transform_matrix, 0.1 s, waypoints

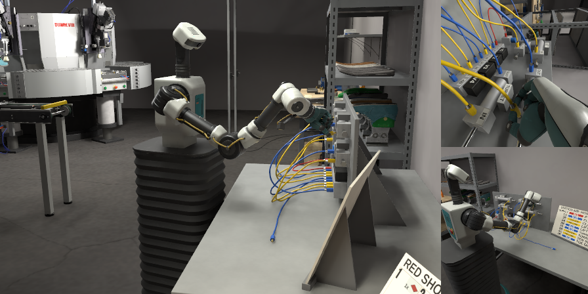R 670 -101 298, 74 15 -66, -20 98 0, 3, tips 18 33 107, 19 57 108, 6 45 63, -10 43 55, -22 42 51. Base. Camera 966 -1828 651, -39 89 -22, 92 39 -1
matrix: -0.644 -0.203 0.738 0.670 -0.134 0.979 0.152 -0.101 -0.754 0.000 -0.657 0.298; gripper: 0.003; thumb: 0.018 0.033 0.107; index: 0.019 0.057 0.108; middle: 0.006 0.045 0.063; ring: -0.010 0.043 0.055; little: -0.022 0.042 0.051
base: 0.000 0.000 0.000

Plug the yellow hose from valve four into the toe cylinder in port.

matrix: -0.643 -0.201 0.739 0.672 -0.134 0.980 0.150 -0.101 -0.754 -0.002 -0.657 0.304; gripper: 0.000; thumb: 0.019 0.047 0.100; index: 0.020 0.046 0.101; middle: 0.006 0.044 0.063; ring: -0.010 0.044 0.055; little: -0.021 0.042 0.051
base: 0.001 -0.001 0.000
